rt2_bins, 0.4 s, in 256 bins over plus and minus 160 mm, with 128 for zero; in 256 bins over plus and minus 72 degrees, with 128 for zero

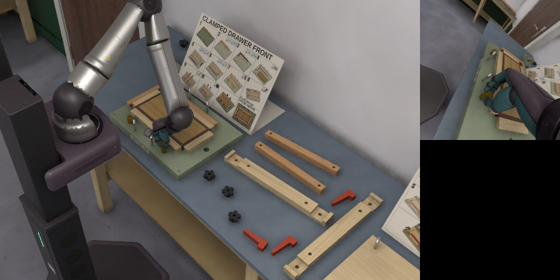R 328 -39 67, -1 0 -100, 17 98 0, 11, tips 15 33 124, 24 58 126, 6 60 125, -10 43 56, -22 42 51. Base. Camera -437 -1155 1440, 46 53 -71, 75 -66 0

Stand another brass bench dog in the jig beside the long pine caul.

0 128 128 121 128 128 128 255 128 128 128 128 128 128 128 128 128 128 128 128 128 128 128 128 128 128
